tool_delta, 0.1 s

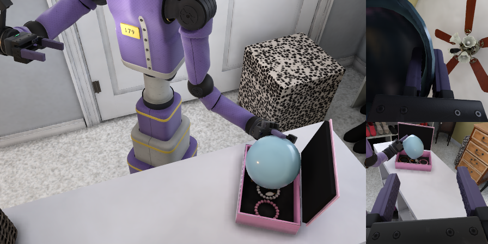R -318 466 661, 96 7 -27, -24 -27 -93, 68. L 264 717 596, 21 -56 -80, 17 -79 60, 11. Camera 904, -1 73 68, 100 1 0

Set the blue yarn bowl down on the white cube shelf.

R500500500500500500500 L490499513508493506489
